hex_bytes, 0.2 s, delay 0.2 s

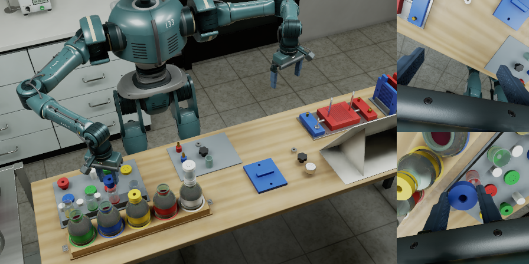R -341 1175 1014, 1 100 0, -97 1 25, 40. L 286 1050 1375, 0 100 -1, -81 -1 -59, 110. Base. Camera 2169, -2 69 72, 100 3 0

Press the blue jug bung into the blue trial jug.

95F7BA7E1800800800B55800800800800800800000800800800
